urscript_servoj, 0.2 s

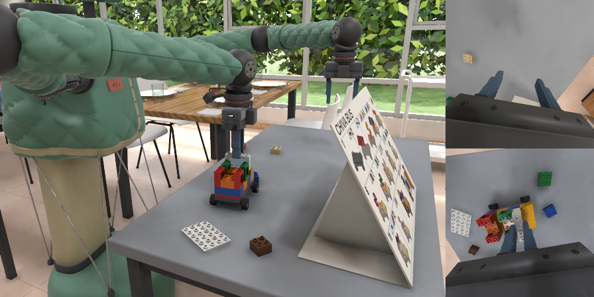R joints 113 57 -114 122 -83 81 63, 652 -274 857, -1 -2 -100, 3 100 -2, 14. L joints 98 30 -92 82 -84 93 -39, 897 102 926, 0 0 -100, 100 -4 0, 67. Torso joints 495. Base. Camera 874 -1083 1154, -29 90 -32, 95 30 -2
servoj([1.9741, 1.0033, -1.9961, 2.1211, -1.4415, 1.4052, 1.0947]) # right
rq_move(222) # right
servoj([1.7115, 0.5187, -1.6009, 1.4380, -1.4645, 1.6152, -0.6878]) # left
rq_move(99) # left
set_torso([0.495])
set_base([0.000, 0.000, 0.0000])

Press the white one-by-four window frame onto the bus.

servoj([1.9716, 1.0088, -1.9977, 2.1237, -1.4461, 1.4041, 1.0927]) # right
rq_move(238) # right
set_base([0.000, 0.000, 0.0001])
